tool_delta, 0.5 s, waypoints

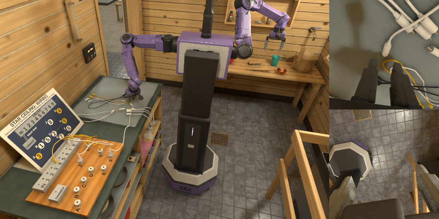R 794 662 1571, 0 100 0, 97 0 -24, 94. L -236 951 1334, -23 90 37, -84 0 -53, 23. Base. Camera 1023, 0 62 79, 100 -1 0

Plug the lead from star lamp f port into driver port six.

R499500500500500500500 L518502542503466504500 B500500500
